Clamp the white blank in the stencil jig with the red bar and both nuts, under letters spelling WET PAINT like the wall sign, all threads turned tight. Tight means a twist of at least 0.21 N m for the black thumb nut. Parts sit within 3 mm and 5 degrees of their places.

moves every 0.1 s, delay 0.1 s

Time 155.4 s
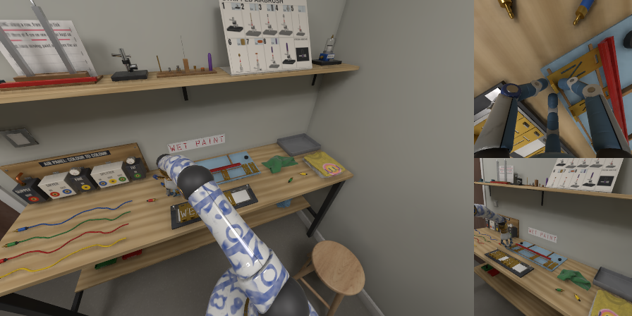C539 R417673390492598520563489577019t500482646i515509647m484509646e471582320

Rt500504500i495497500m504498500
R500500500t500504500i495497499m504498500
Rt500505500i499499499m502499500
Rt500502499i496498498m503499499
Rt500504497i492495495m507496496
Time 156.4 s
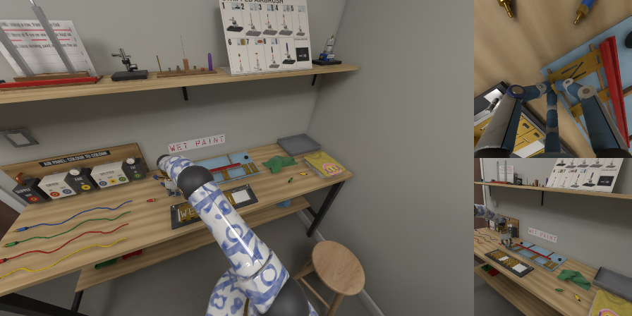C539 R417674390492598520563489577006t500490645i511505647m490504645e471582320

R502499495
R503497493t500504498
R503494493
R503485496
R506476497m510500496
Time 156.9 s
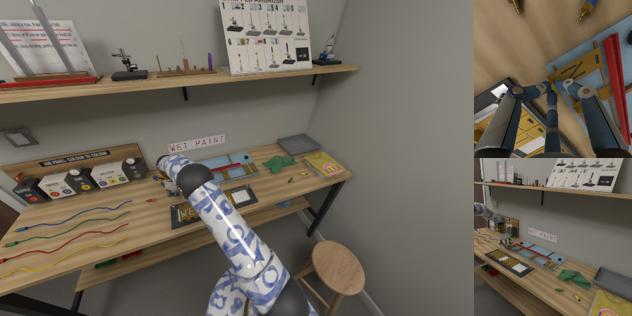C539 R419672387492598520563489577006t500490645i511506647m490504645e472579318

R520472496506500504500
R537475493512499508500
R549484490513499508500
R553494489513500507500t500505498m508496495
R554500489511500505500
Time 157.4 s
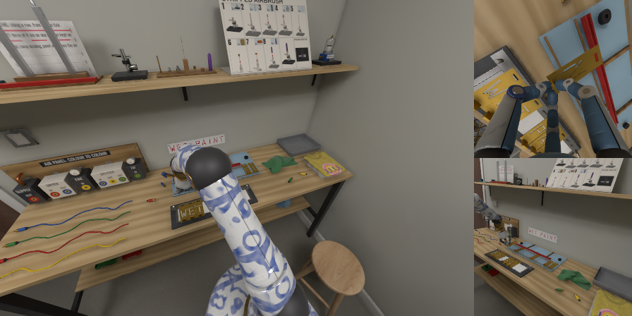C539 R435660384482592536563483576006t500490645i511506647m491505645e483559308

R555500488508501503500
R554501489505501501500
R553501490501500498500
R553501491498500496500m509499495
R553500491497501496500
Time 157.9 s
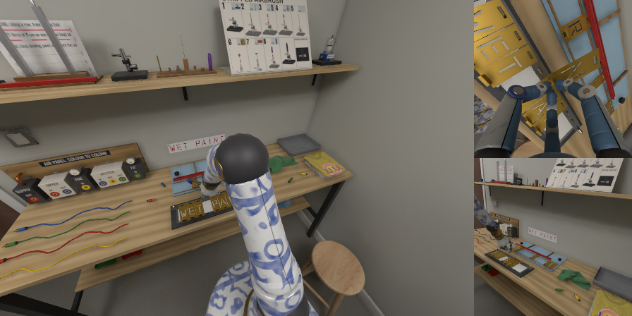C539 R465660379480587546564476573005t500491645i511506647m490503645e500547301

R552500491494501495500
R552501492492501495500
R549506493489501495500
R544511493486500494500
R532516496484500495500
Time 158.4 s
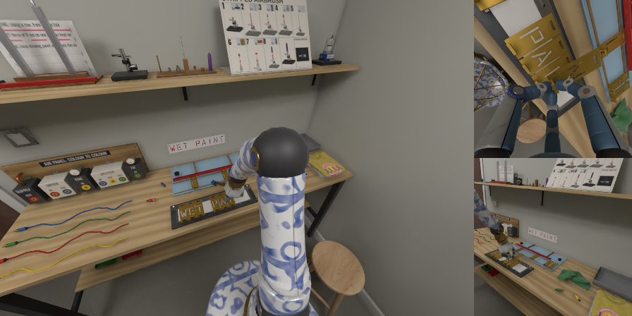C539 R493662374488594533563481575005t500491645i511506647m490504645e516543300

R520517499485500496500
R509512500490500497500
R503505500m510500496
hold
R500500500
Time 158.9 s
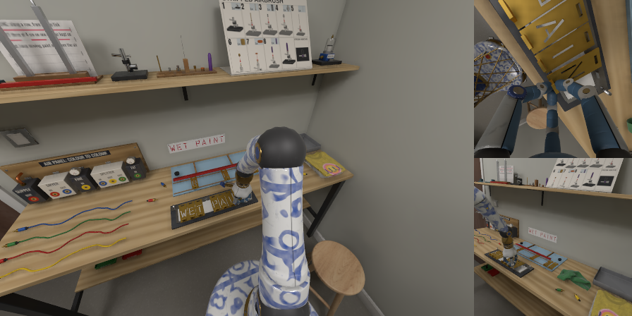C539 R502669373493599516562492578005t500491645i511506647m490504645e519548309

R500500500
hold
hold
R501502500504497499500
R503504500507494497500
R502503500505495498500
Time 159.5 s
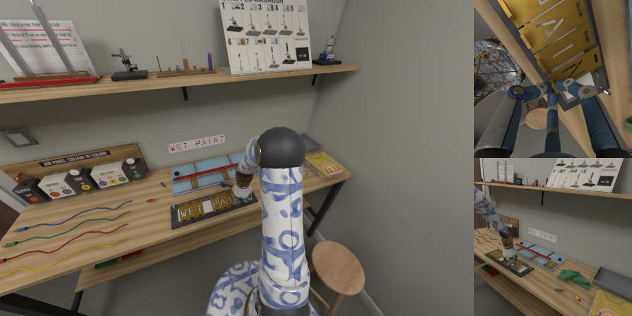C539 R502669373493598517562491578005t500491645i511506647m491504645e519547308

R501502500
R501503501
R500504500
R499505500
R500505500
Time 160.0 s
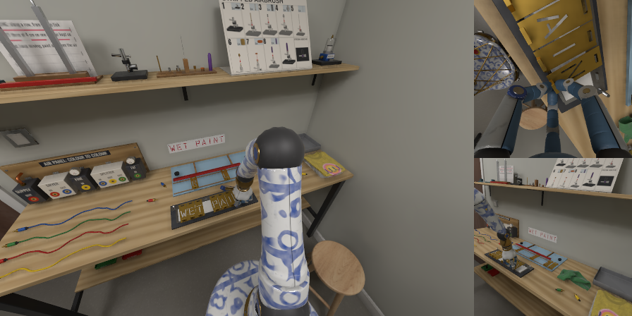C539 R503671373495597522557485581005t500491645i511506647m491504645e518548309

R500504500
R500504501t500503498i490495495m507500497
Rt500501499i497498498m502500499
Rt500499500i500501500m499500500
Rt500499500i501501500m499501500
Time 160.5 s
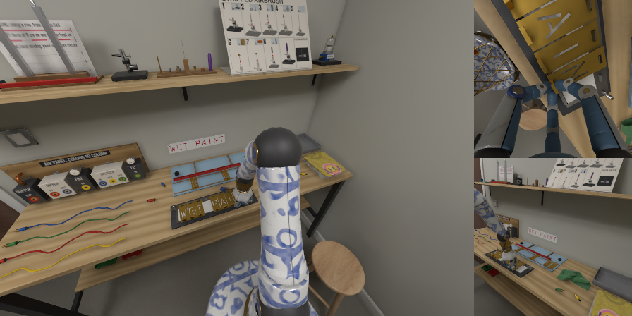C539 R502673373495597522557485581005t500490645i511505646m491504645e518549310

Rt500498500i502501500m498502500
Rt500497500i502501500m497503500
Rt500493501i505503500m494505501
R500500500t500491501i505504500m493506501
Rt500491502
Rt500496501m497502501
